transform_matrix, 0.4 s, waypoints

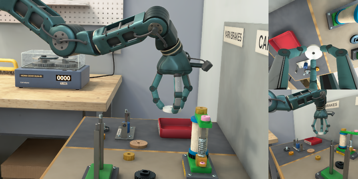R 558 -336 124, 0 0 -100, -96 -28 0, 46, tips 0 -30 152, 27 16 152, -27 16 152. Camera 105 -1197 365, 36 91 -20, 93 -36 3
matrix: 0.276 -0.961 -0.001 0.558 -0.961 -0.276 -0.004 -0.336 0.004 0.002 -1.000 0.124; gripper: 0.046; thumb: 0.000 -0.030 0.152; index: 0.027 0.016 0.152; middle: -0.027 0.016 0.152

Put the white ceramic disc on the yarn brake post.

matrix: 0.569 -0.822 0.000 0.479 -0.822 -0.569 -0.005 -0.194 0.004 0.003 -1.000 0.109; gripper: 0.031; thumb: 0.000 -0.014 0.146; index: 0.007 0.005 0.143; middle: -0.008 0.004 0.143
